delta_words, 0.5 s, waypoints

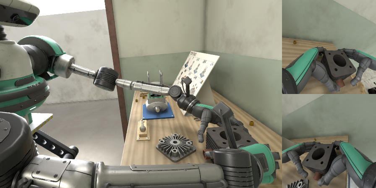R 223 298 360, 0 57 82, 100 0 0, 96, tips 15 -23 118, 21 116 118, 4 116 119, -13 117 116, -28 114 95. L 225 297 421, 0 57 -82, -100 0 0, 96, tips 15 22 117, 21 -116 118, 4 -117 119, -13 -117 116, -28 -113 96. Base. Camera 347, -3 30 95, 100 9 0

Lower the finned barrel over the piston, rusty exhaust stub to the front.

R right 0t500504501i500496502m500497502r501496503l500497503 L down 2 tipaway 0t500496502i500505503m500504503r500505502l500510506 B500500500
